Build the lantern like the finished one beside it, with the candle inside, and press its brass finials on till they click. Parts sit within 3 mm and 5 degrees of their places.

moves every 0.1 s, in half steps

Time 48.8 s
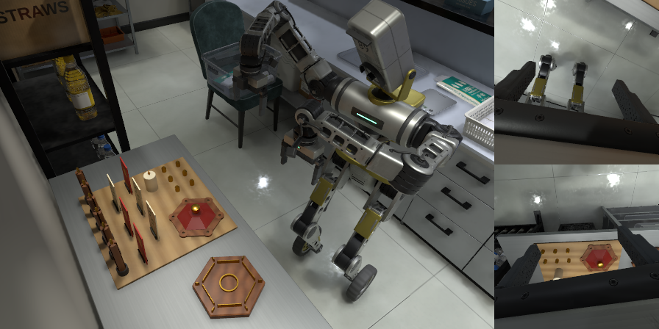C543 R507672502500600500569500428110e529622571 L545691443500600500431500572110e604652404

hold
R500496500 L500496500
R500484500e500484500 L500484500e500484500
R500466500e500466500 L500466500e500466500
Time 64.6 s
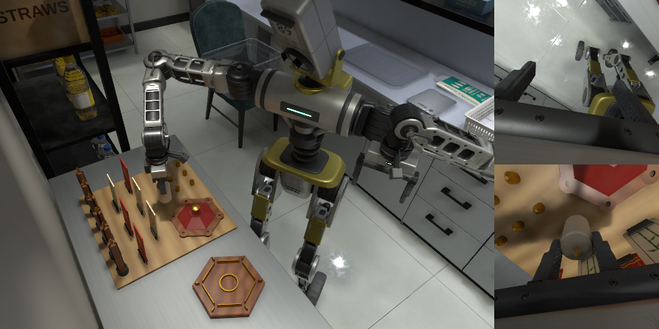C543 R436725455500600500519500402043e431649526 L588666402500600500412500548110e654639397

R544460408e474500411
R549470404
R553478402
R557482403
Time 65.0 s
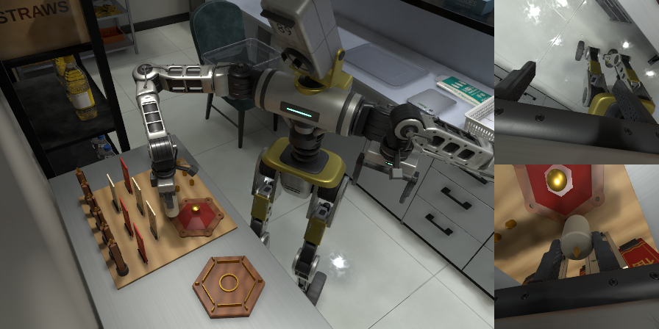C543 R447719434500600501519501402043e426649504 L587666402500600500412500548110e654639397

R560484405
R565488406e512502394
R568492409e522498390
R568496411e529500397
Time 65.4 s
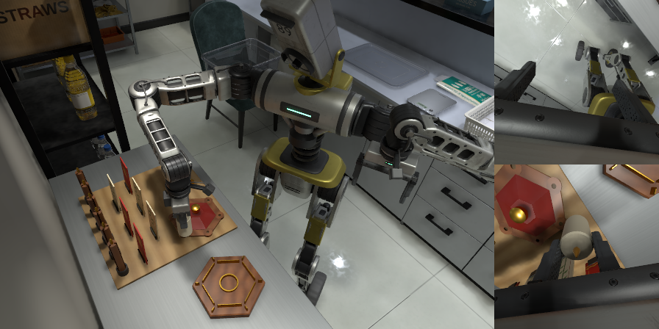C543 R460717414500600501519501402043e428650480 L588666402500600500412500548110e654639397

R572498414e537506403
R575502416e546508405
R578504418e554506408
R581508421
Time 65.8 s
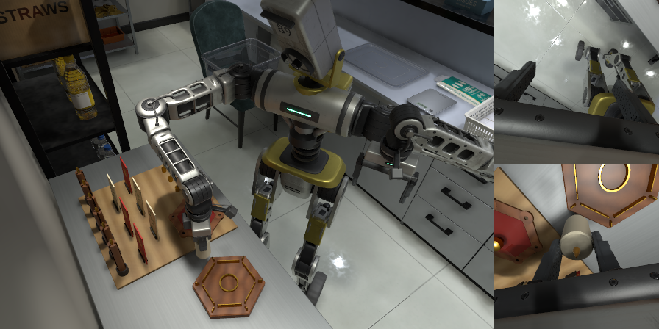C543 R476718395500600501519501402043e438651458 L588666402500600500412500548110e654639397

R582512424
R576522434
R568530446
R546532465
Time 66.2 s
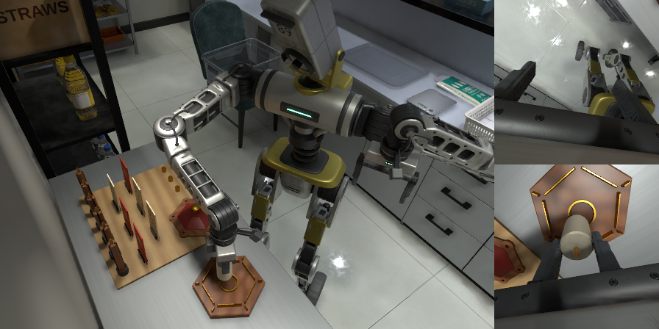C543 R492723382500600501519501402043e452655442 L588666402500600500412500548110e654639397

R523526482
R506516495
hold
hold
hold
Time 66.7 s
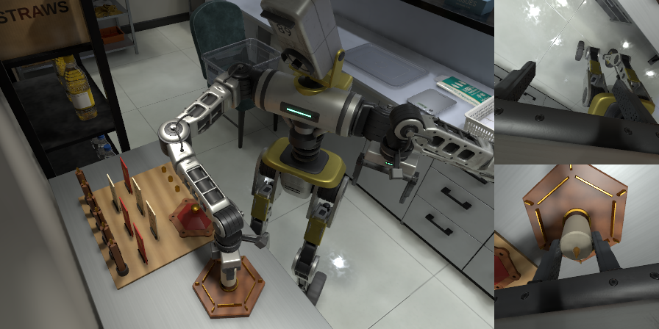C543 R494726380500600500519500402043e455657440 L588666402500600500412500548110e654639397

R500508500
R500516500
R502518501
R500518500
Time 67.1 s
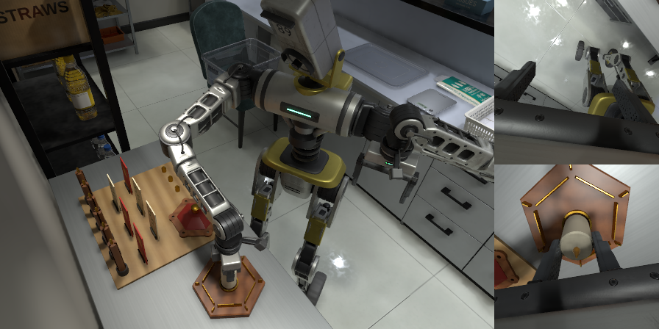C543 R494729380500600500519500402043e456658440 L588666402500600500412500548110e654639397

R500516500
R500514500
R500508500
R500504500
hold
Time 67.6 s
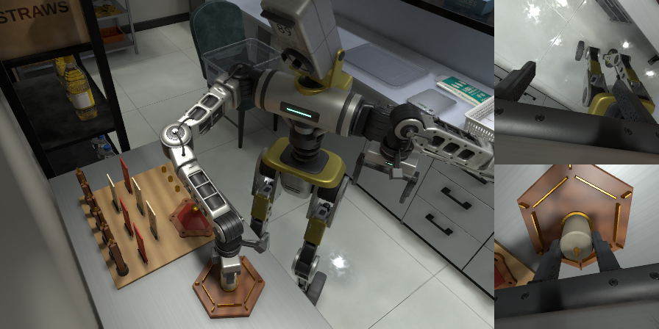C543 R494731380500600500519500402043e456660440 L588666402500600500412500548110e654639397

hold
R500502500500500500521
hold
hold
hold
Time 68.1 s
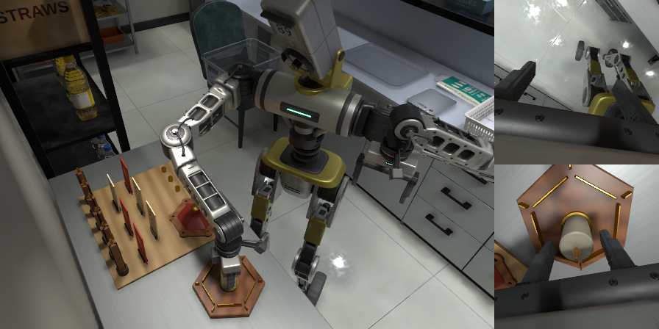C543 R494731380500600500519500402064e456660440 L588666402500600500412500548110e654639397

R500494500
R500482500
R494464501
R486448502500502500500
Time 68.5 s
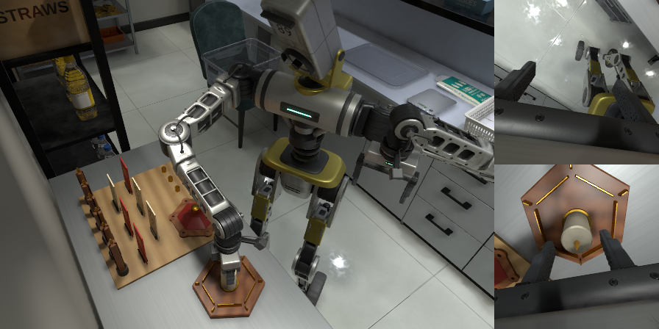C543 R493726380500600500519500402064e456658440 L588666402500600500412500548110e654639397

R465442504500504500500
R437442508500508500500
R413448510500512500500
R402454512500514500500
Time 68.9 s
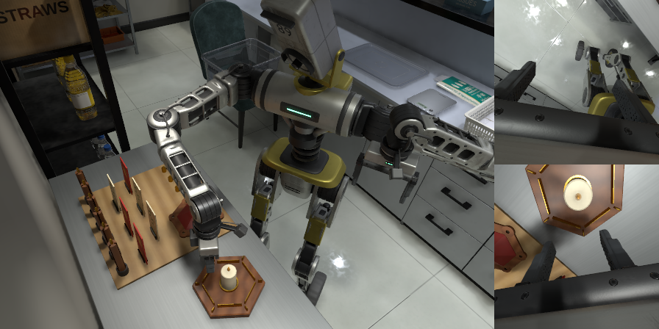C543 R478714382500600500512500401064e448651446 L587666402500600500412500548110e654639397

R399460512500514500484
R396464512500514500500
R396468512500516500500
R394470511500516500500
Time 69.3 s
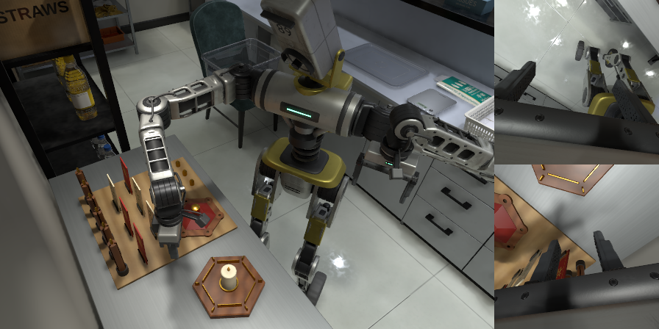C543 R456706386500600500501500400048e440648455 L588666402500600500412500548110e654639397

R393474513500514500500
R393476513500514500500
R392482512502516501500
R392486512502516501500
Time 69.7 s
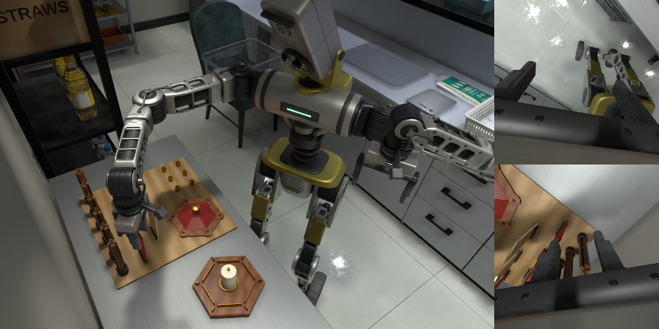C543 R432702389500600500489500401048e436646460 L588666402500600500412500548110e654639397

R397494511500514500500
R404502511500512500500
R426512510499510502500
R456520505500506503500
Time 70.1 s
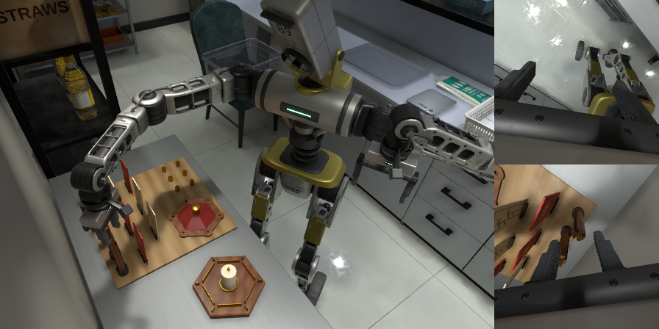C543 R414703391501600500481500402048e436646460 L587666402500600500412500548110e654639397

R482518501
R496510499
hold
R500500500
hold
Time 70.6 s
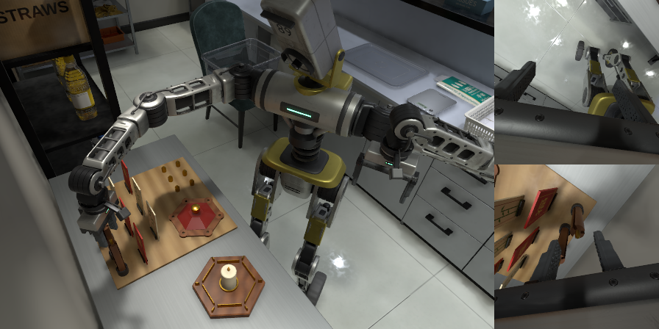C543 R413705391500600500481500402048e436647459 L588666402500600500412500548110e654639397

R501506498
R501520498
R501540498
R501556498
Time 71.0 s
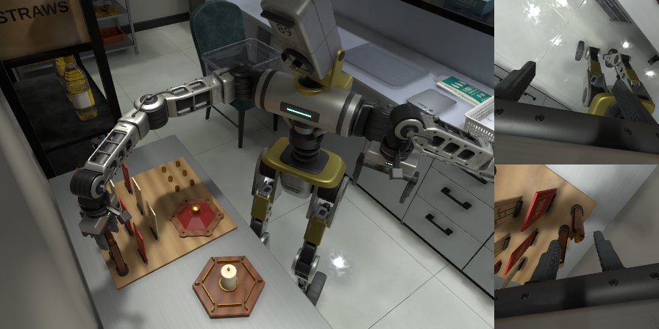C543 R413709391500600500481500402048e437649459 L588666402500600500412500548110e654639397

R501558498
R500548500
R500528500
R500510500
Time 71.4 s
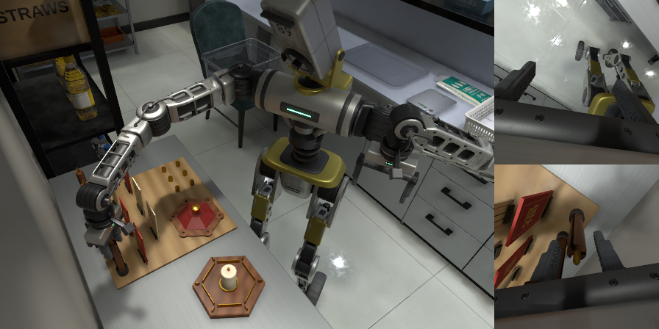C543 R413719391500600500481500402048e438654458 L587666402500600500412500548110e654639397

R500502500
R500500500500502500460
R500500500500502500460
R500500500500500500460
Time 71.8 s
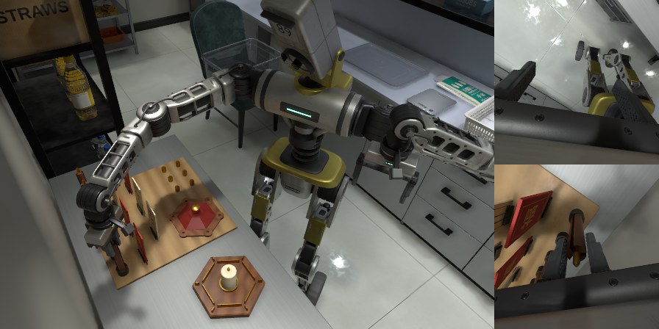C543 R413719391500600500480500402023e438654458 L588666402500600500412500548110e654639397

R500500500500500500490
R500498500500500500490
R500486500500500500490
R500470500
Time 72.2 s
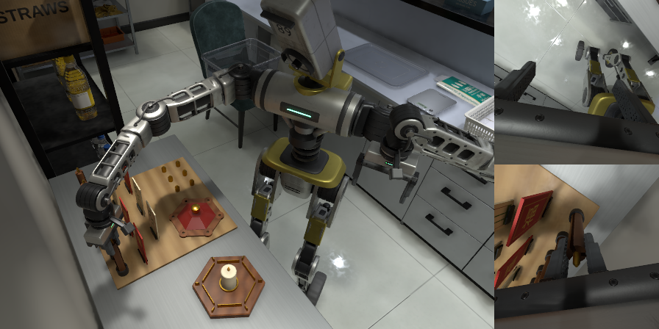C543 R413717391500600500480500402023e438654458 L587666402500600500412500548110e654639397

R500450500
R504434498
R527430490
R553432479
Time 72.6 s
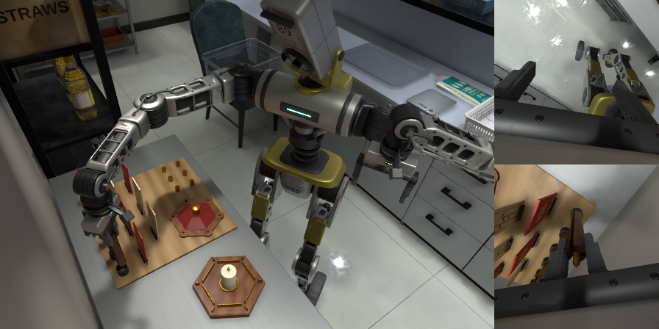C543 R417704390500600500480500402023e437648459 L587666402500600500412500548110e654639397

R577438473
R591444471e512470484
R599452474e514472481
R602456476e518474479
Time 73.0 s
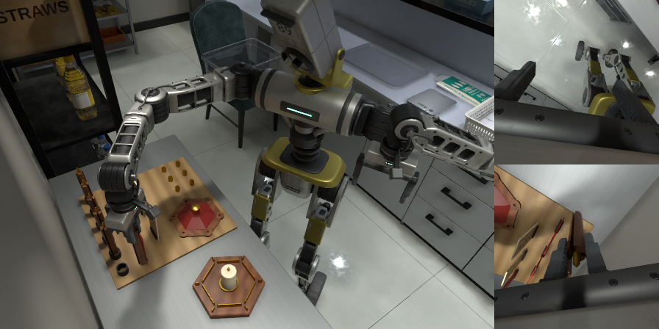C543 R434693384499600500480500402023e439641456 L588666402500600500412500548110e654638397

R606462479500498497500
R606466482
R608470486
R610476490500500500500
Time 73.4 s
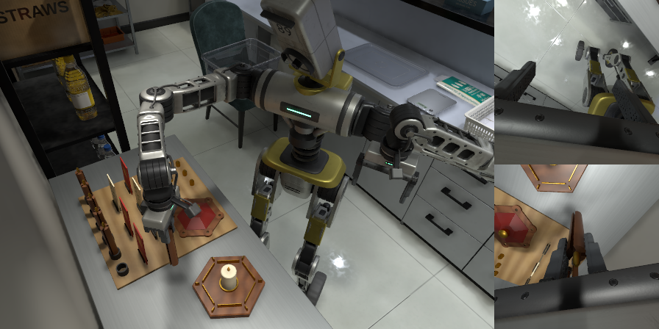C543 R460685379500600500481500402023e444637450 L587666402500600500412500548110e654639397

R613482492
R614488495
R614496500
R612504504
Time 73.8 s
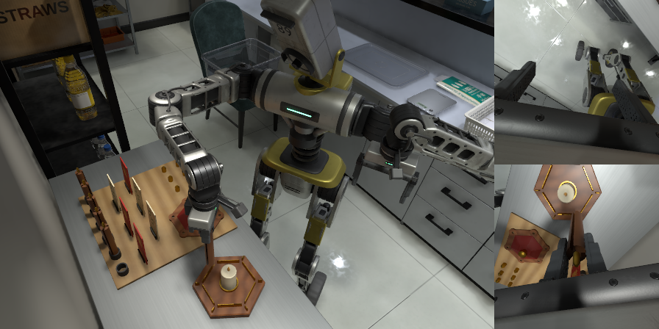C543 R485683378500600500481500402023e451636443 L588666402500600500412500548110e654639397

R610518507
R607532510
R596554514
R582570514
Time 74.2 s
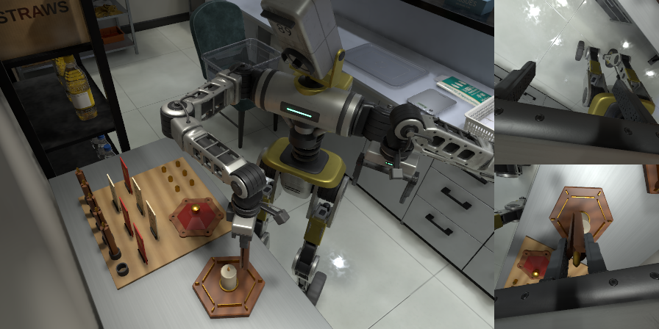C543 R504690380500600500481500402023e460638436 L588666402500600500412500548110e654639397

R557582510
R534584508
R516566505
R506542502500498500500
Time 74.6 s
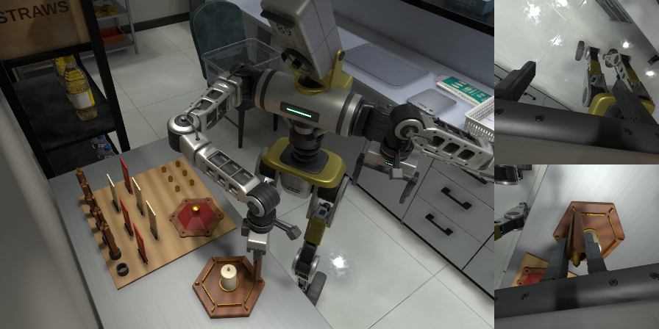C543 R514707381500600500481500402023e464647433 L587666402500600500412500548110e654639397

R502520501
hold
hold
hold
R497504500
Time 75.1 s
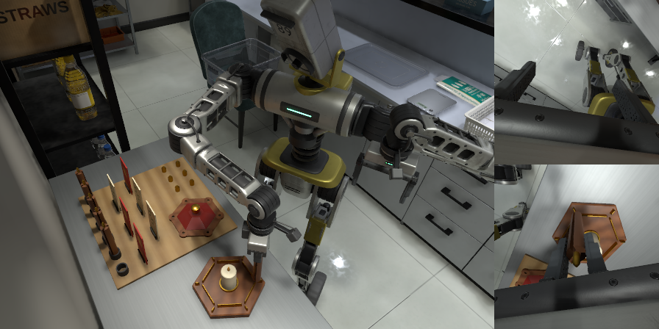C543 R514709381500600500482500402023e464648433 L588666402500600500412500548110e654639397

R497512500
R497520500
R498522499
R500524500
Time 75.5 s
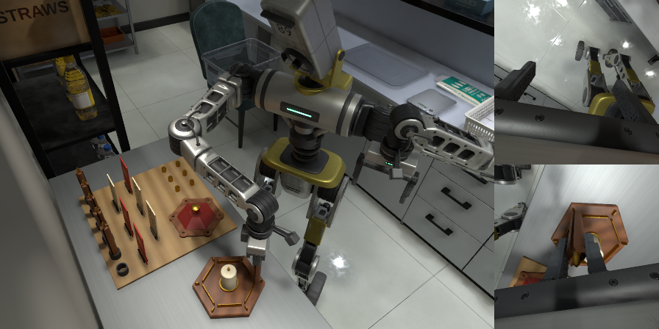C543 R513713381500600500482500402023e464650433 L588666402500600500412500548110e654639397

R500524500
R500514500
hold
hold
R500506500500500500525
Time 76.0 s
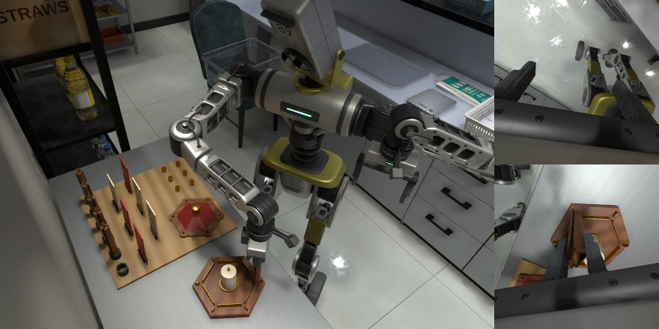C543 R513715381500600500482500402023e464651433 L588666402500600500412500548110e654639397

hold
hold
hold
R500492500
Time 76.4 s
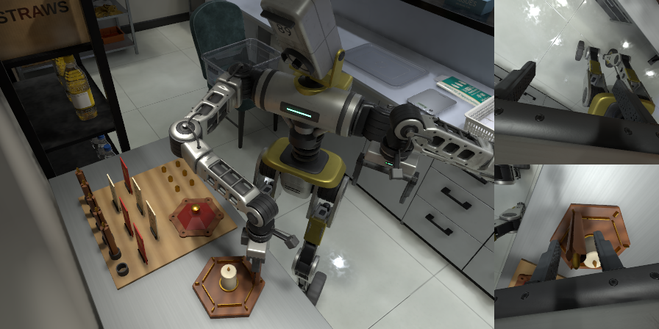C543 R513716381500600500482500402048e464652433 L588666402500600500412500548110e654639397

R500480500
R498462499
R500446500
R485438504
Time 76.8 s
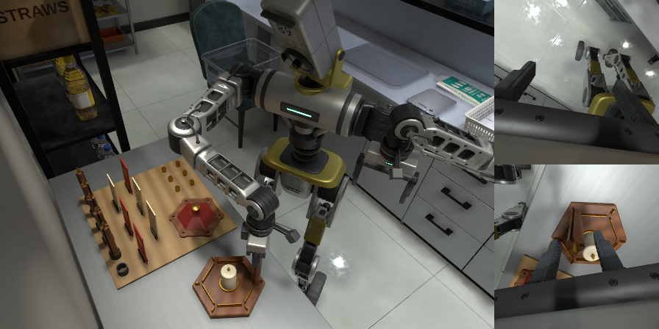C543 R513708381500600500482500402048e464648433 L588666402500600500412500548110e654639397

R457444508
R428456513
R408466516
R398474519e439478549
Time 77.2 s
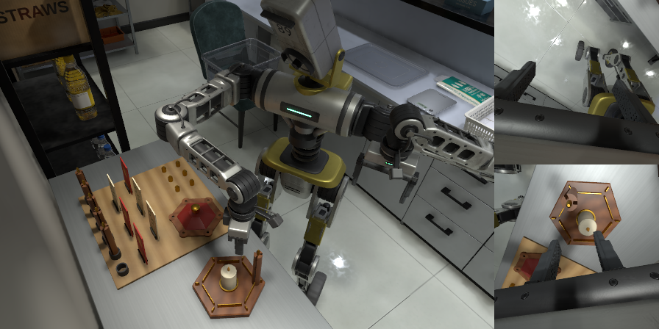C543 R499698384500600500482500402048e454643440 L588666402500600500412500548110e654639397

R394480521e441482553
R394486521
R393490520500502500500
R393492520
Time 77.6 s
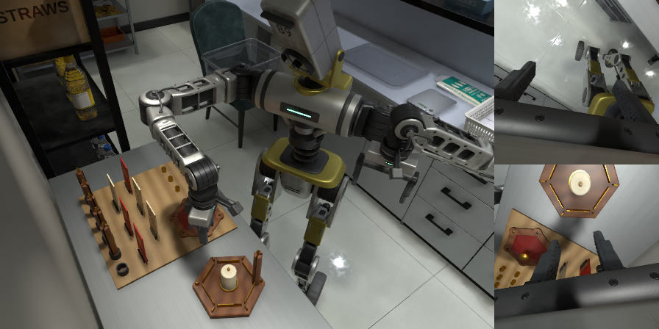C543 R479695389500600500481500402048e442640453 L587666402500600500412500548110e654639397

R393494520
R393496520
R393500520
R393502520
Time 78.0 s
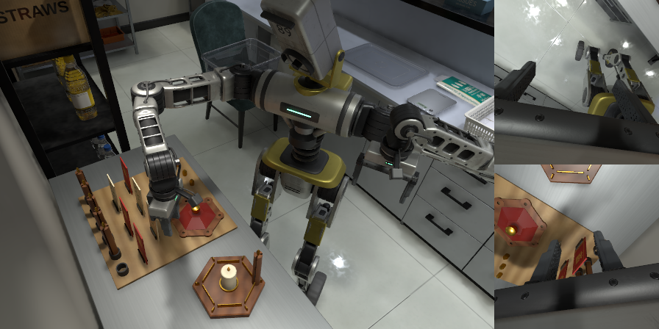C543 R453694394500600500481500402048e434641464 L588666402500600500412500548110e654639397

R393504520
R393506520
R393508520
R394512521
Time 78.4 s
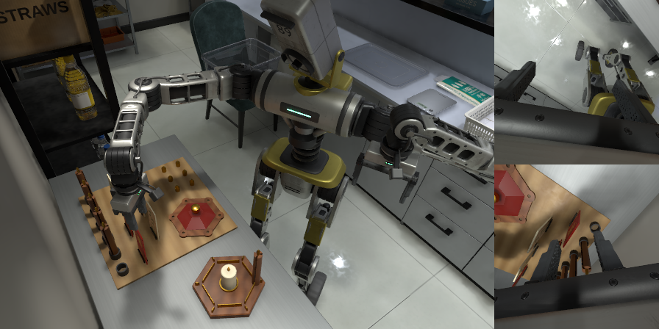C543 R430695399501600500481500402048e431642471 L588666402500600500412500548110e654639397

R394516521
R398522519
R411530516
R434532511
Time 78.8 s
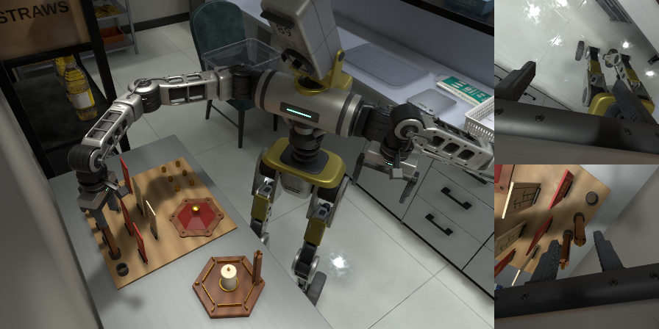C543 R410699403501600500481500402048e430645472 L588666402500600500412500548110e654639397

R464530505
R486520502
R496510502
hold
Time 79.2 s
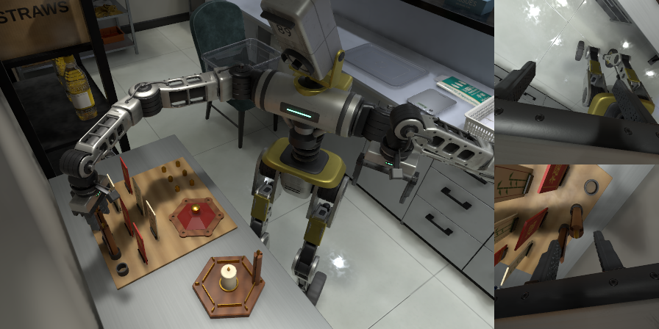C543 R403704405500600500481500402048e430647472 L588666402500600500412500548110e654639397

hold
hold
R501514498
R503530500
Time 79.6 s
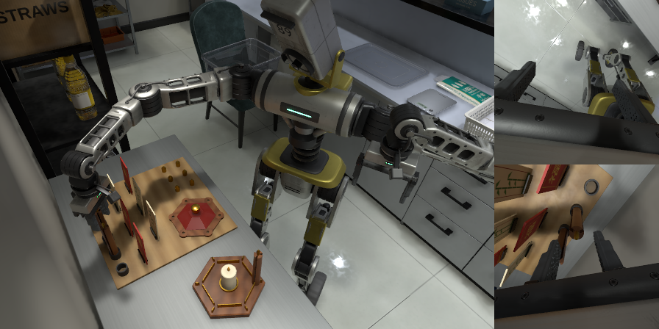C543 R404706405500600500481500402048e430647472 L588666402500600500412500548110e654639397

R503550500
R500560500e504518495
R500554500
R501540498
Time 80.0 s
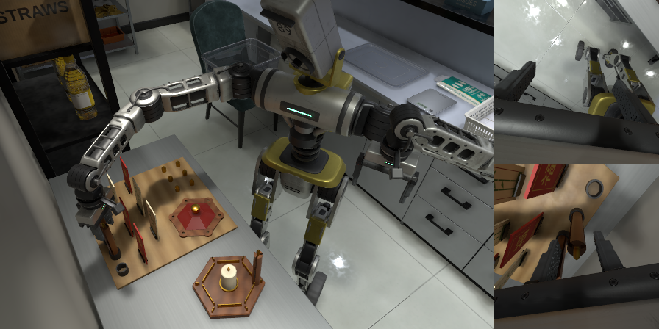C543 R404717405500600500481500402048e431651471 L587666402500600500412500548110e654638397

R501522498
R500506500
hold
R500500500500502500460
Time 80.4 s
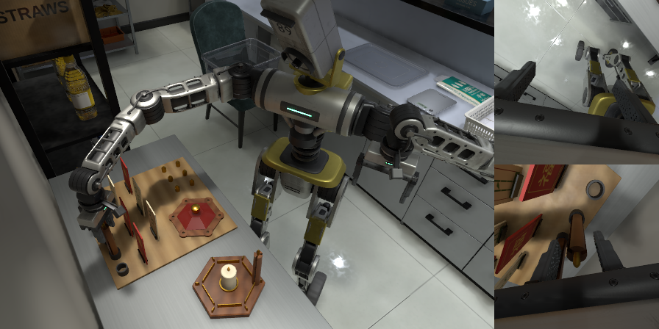C543 R404719405500600500481500402048e431652470 L588666402500600500412500548110e654638397

R500500500500502500460
R500500500500500500461
hold
R500498500
R500486500
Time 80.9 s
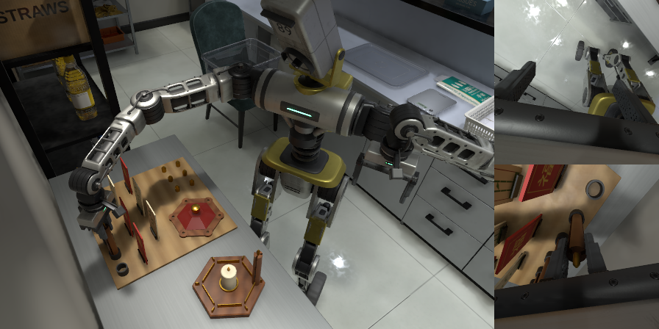C543 R404719405500600500480500402023e431652470 L588666402500600500412500548110e654638397

R500472500
R500452500
R502440497
R519440484500496500500
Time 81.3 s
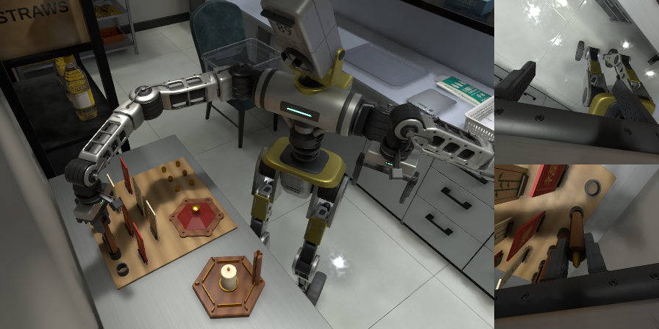C543 R404710405500600500480500402023e431648471 L587666402500600500412500548110e654638397

R541448471500492500500
R566460455500488500500
R581470445500484500500
R589478444500482500500
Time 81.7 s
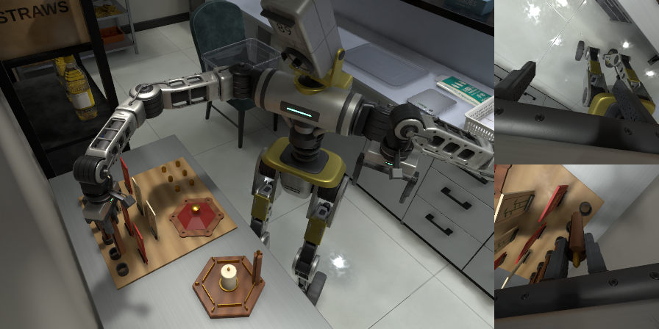C543 R416701395500600500489500401023e433645466 L588666402500600500412500548110e654638397

R593484445500482500500
R595488449500482500500
R599492451500482500500
R599494454501482498500
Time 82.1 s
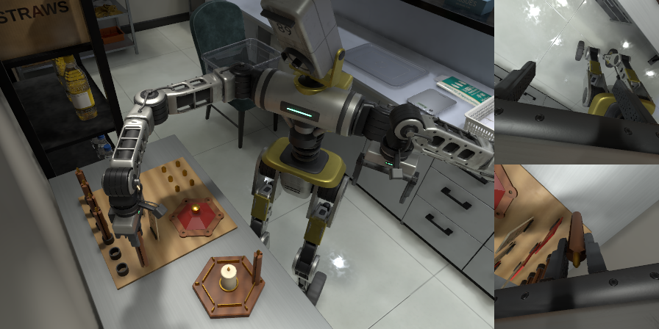C543 R437698384499600500503500400023e439644456 L588666402500600500412500548110e654638397

R599496457501482498500
R600498460498484499500
R603502462498482499500
R603504465500482500500
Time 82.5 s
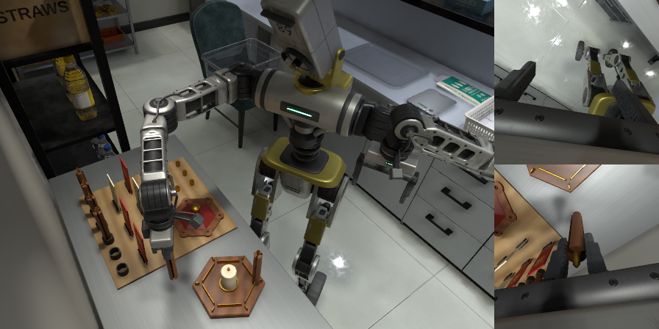C543 R459698374500600500516500401023e447644446 L587666402500600500412500548110e654638397

R604506468500482500500
R603508472500482500500
R603512475498482499500
R604516478498484499500
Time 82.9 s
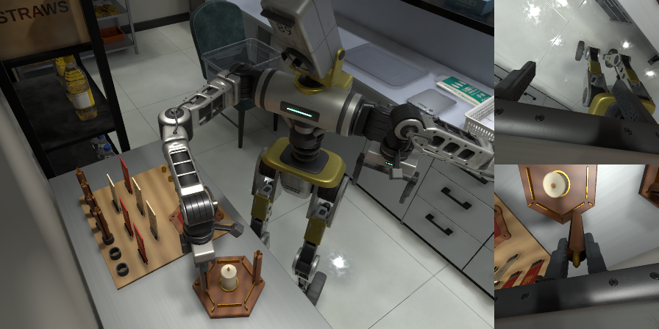C543 R481700368500600500529500404023e459645436 L588666402500600500412500548110e654638397

R603520479500484500500
R595528486500484500500
R582532491500486500500
R551530495
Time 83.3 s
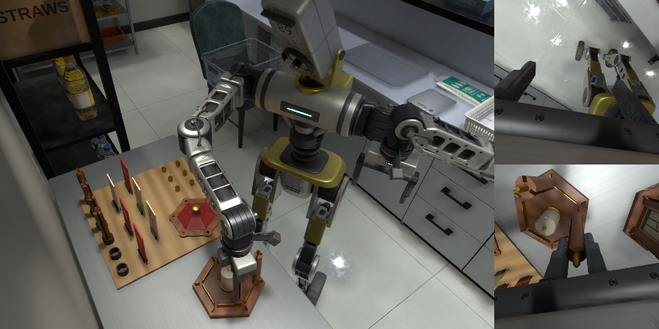C543 R502705364500600500540500408023e472648429 L588666402500600500412500548110e654638397

R524526498500496500500
R507516498
hold
hold
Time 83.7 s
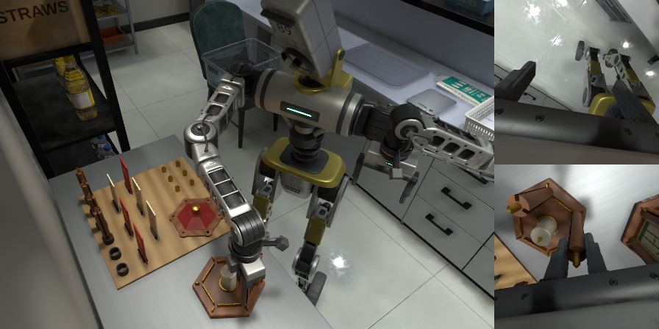C543 R505709363500600500542500409023e475649428 L588666402500600500412500548110e654638397

hold
R499506502
R500514503
R500520503
R499522502
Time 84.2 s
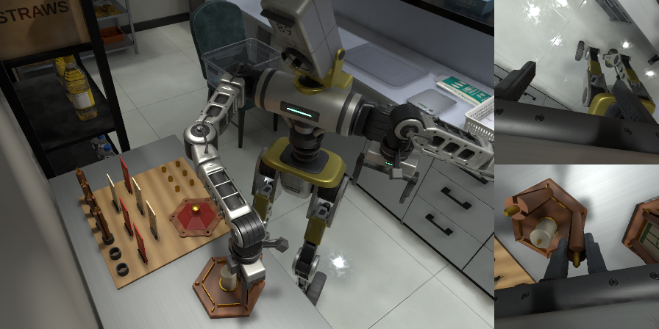C543 R505712364500600500542500409023e475651429 L588666402500600500412500548110e654638397

R498524499
R498530499
R498532499
hold
hold
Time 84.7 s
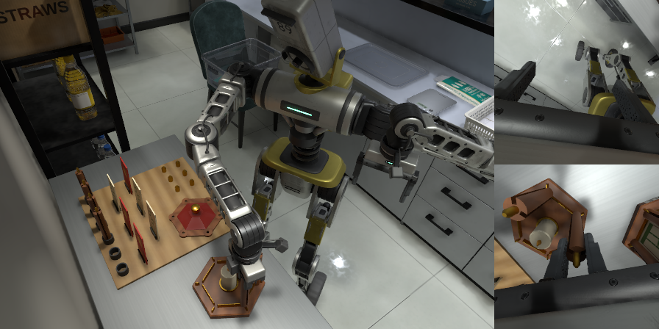C543 R505712364500600500542500409023e475651429 L588666402500600500412500548110e654638397

hold
R498518499
R498504499
R498490499
R500478500
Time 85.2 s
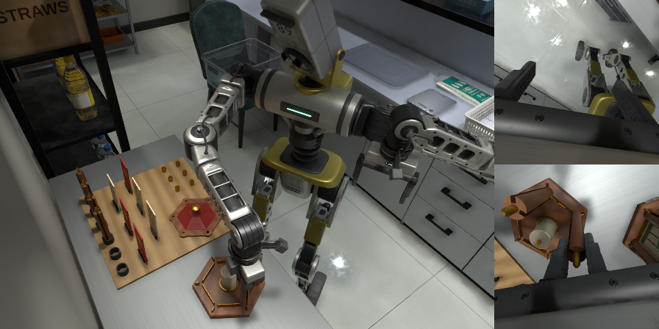C543 R505712363500600501542500409023e474651429 L587666402500600500412500548110e654639397

R502478501
hold
hold
hold
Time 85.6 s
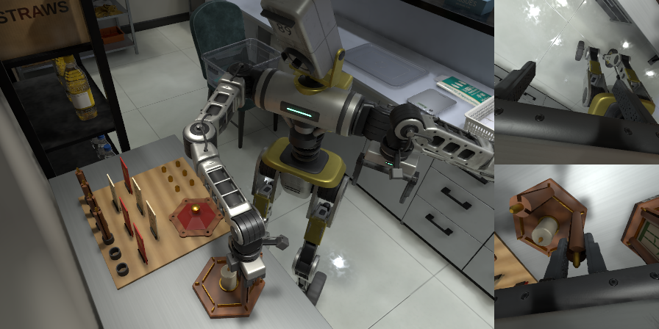C543 R505709364500600500542500409023e474649429 L587666402500600500412500548110e654638397

R498508499
R498516496
R500522497
R500524500
